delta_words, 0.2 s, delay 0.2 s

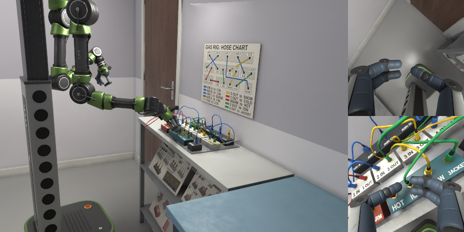R 47 422 1419, 66 73 18, -2 26 -96, 14, tips 0 -16 130, 12 15 130, -12 15 130. L -498 276 1941, -9 94 33, 87 24 -44, 16, tips 0 17 130, 12 -16 131, -12 -16 130. Base. Camera 1334, 1 24 97, 100 -3 0

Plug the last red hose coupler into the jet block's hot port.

R down 1 away 1 tipaway 0 close 1t500501500i500500500m500500500 L right 0 open 1t500500500i500501500m500501500 B500500500
